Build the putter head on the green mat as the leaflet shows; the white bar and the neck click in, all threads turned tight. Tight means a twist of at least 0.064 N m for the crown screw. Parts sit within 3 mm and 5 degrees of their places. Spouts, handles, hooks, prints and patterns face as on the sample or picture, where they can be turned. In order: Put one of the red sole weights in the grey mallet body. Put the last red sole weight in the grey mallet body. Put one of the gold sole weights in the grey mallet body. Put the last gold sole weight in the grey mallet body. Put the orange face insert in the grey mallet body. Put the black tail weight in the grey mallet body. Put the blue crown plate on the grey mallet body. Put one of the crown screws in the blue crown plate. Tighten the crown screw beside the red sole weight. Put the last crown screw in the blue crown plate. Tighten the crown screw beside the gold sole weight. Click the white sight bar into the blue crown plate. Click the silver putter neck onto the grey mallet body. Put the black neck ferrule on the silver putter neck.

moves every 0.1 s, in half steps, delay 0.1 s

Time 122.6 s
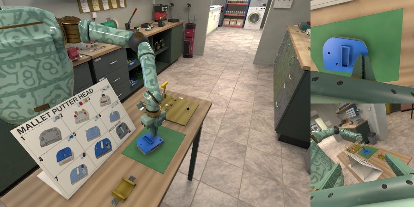C534 R356549320586527543540514410110e263576335 L499649403501600499579499561003e481552459

hold
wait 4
L499498502500496500500
L499502502500472500500
L500504500499444502500
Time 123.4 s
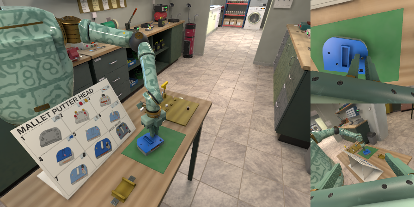C534 R356549320586527543540514410110e263576335 L499649403501600499579499562015e481552459

L500504500499416502500
L500500500500400500500
L500500500500394500500
L500500500500392500500
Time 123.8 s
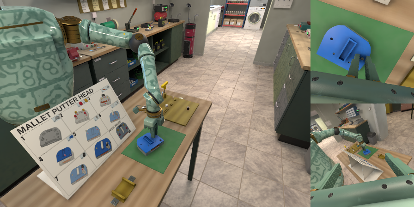C534 R356549320586527543540514410110e263576335 L499649402500600499535501594015e481554459

L500500500500392500500
L499500502500392500500
L502498501501392498500
L500498500501392498500
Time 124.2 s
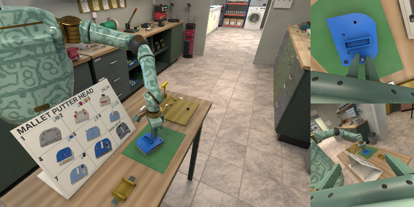C534 R356549320586527543540514410110e263576335 L499649402500600499458501591015e480556461

L500500500498392499500
L500500500498392499500
L499500502500392500500
L500498500500396500500
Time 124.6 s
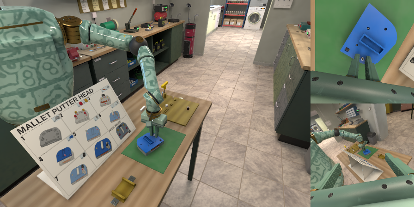C534 R356549320586527543540514410110e263576335 L499649403501600499406501534015e480558462

L500500500500408500500
L500498500498426499500
L499500502500458500500
L499500502500484500500
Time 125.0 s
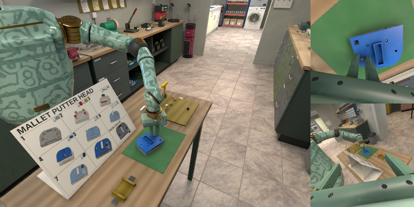C534 R356549320586527543540514410110e263576335 L499649402501600499405501468015e479560463

hold
L500498500
L500498500500496500500
L500498500500472500500e501494498
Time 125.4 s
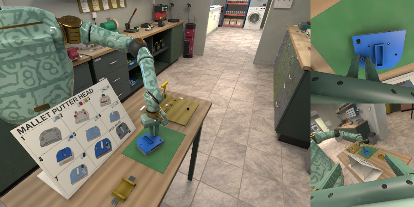C534 R356549320586527543540514410110e263576335 L499649402501600499408500462015e479560463

L500500500500446500500
L500500500500420500500
L499500502500402500500
L502498501500396500500
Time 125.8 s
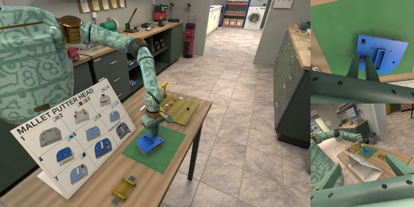C534 R356549320586527543540514410110e263576335 L499649402501600499427500432015e479560463

L499500502500396500500
L499500502501394498500
L499500502500394500500
L500498500500394500500
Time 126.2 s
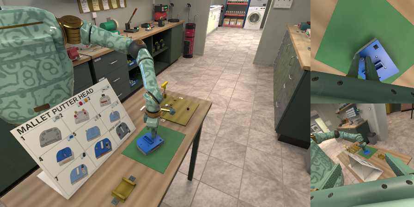C534 R356549320586527543540514410110e263576335 L499649403501600499504499400015e478563465

L500500500500394500500
L500500500500394500500
L500500500500398500500
L499500502500410500500
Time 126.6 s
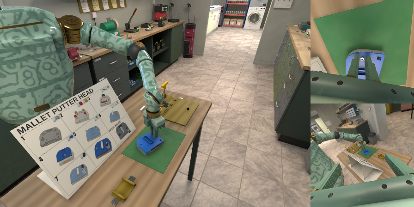C534 R356549320586527543540514410110e263576335 L499649403501600499566499425015e477565465

L499498502500426500485
L499500502500458500500
hold
hold
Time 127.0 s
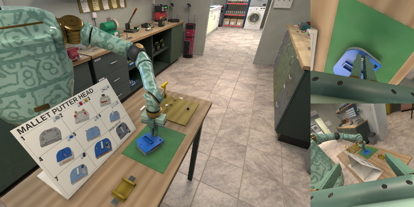C534 R356549320586527543540514410110e263576335 L499649403501600499595499468007e477567466

hold
hold
L500500500500506500500
L500502500500532500500
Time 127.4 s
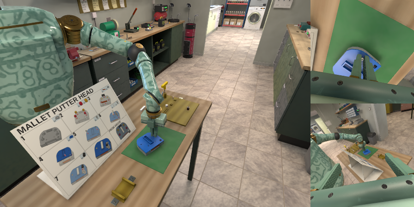C534 R356549320586527543540514410110e263576335 L499649403501600499595499468006e477567466

L500506500500564500500
L500510500500592500500
L500514500500612500500e506488489
L500518500500620500500
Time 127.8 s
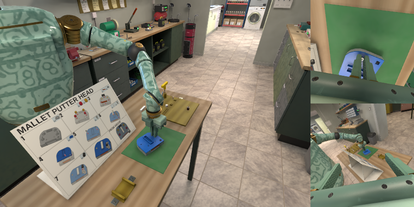C534 R356549320586527543540514410110e263576335 L499649403501600499567499426006e478565465

L500522500500622500500
L500522500500622500500
L500522500500624500500
L500522500500624500500
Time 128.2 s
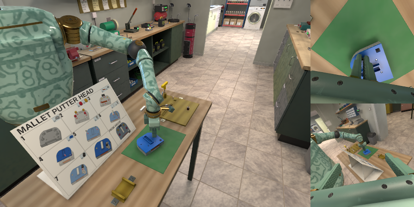C534 R355549320587526543540514410110e264576335 L499649403501600499496499400006e478563464

L500522500500624500500
L500522500500622500500
L500522500500622500500
L500522500500624500500
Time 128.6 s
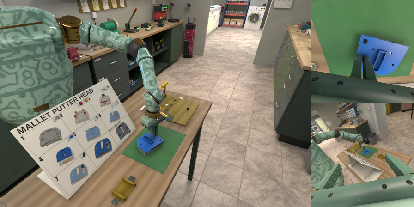C534 R355549320587526543540514410110e263576335 L499649403501600499421500439006e479560463

L500522500500624500500
L500522500500624500500
L500522500500620500500
L500522500500606500500
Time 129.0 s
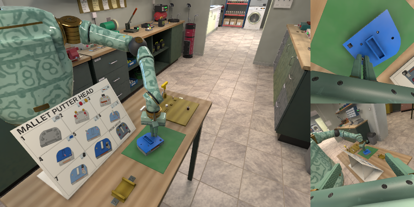C534 R355549320587526543540514410110e263576335 L499649402501600499403501524006e480558462

L500522500500584500500
L500522500500550500500
hold
L500522500500506500500
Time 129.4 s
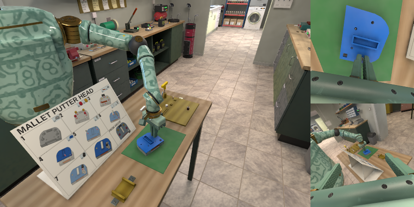C534 R355549320587526543540514410110e264576335 L499649403501600499432501574006e480557461

hold
L500522500500508500500
L500522500500532500500
L500522500500558500500
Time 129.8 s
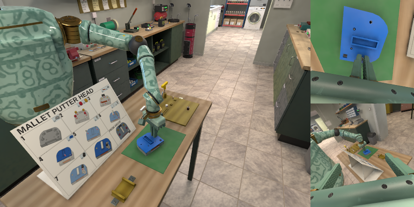C534 R355549320587527543540514410110e264576335 L499649402501600499435502576006e480557461

L500522500500570500500
L500522500502568501500
L500522500502546501500
hold
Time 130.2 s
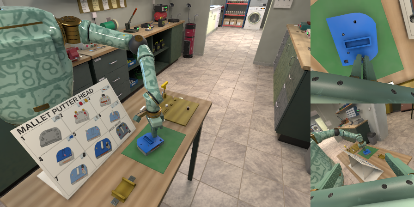C534 R355549320587526543540514410110e264576335 L499649403501600499472501596006e480556460

hold
L500522500500504500500
L500522500500508500500
L500522500500532500500
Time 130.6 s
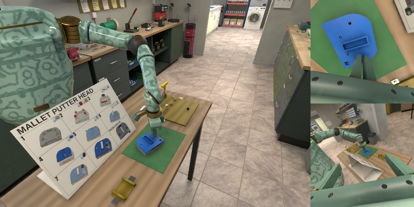C534 R355549320587527543540514410110e264576335 L499649403501600499480501598006e480556460

L500522500500558500500e498500489
L500522500500572500500
L500522500500570500500
L500522500500548500500
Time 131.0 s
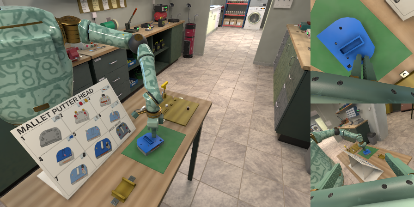C534 R355549320587526543540514410110e263576336 L499649403501600499518501598007e480554459

hold
hold
hold
L500516500
L500508500502502501511
